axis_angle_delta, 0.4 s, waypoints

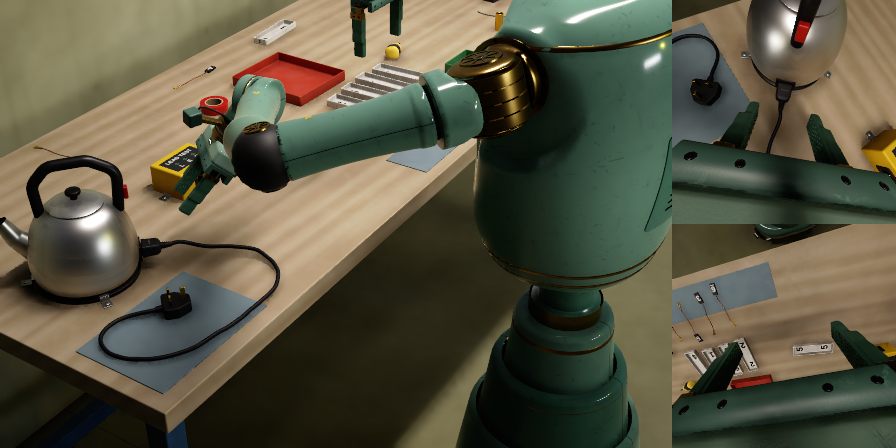R 461 -114 265, 0 0 -100, 0 100 0, 110. L 554 337 123, 43 50 -76, 75 -66 -1, 60. Base. Camera -515 1386 1006, 49 -68 -54, -82 -57 -2

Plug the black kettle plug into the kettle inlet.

done
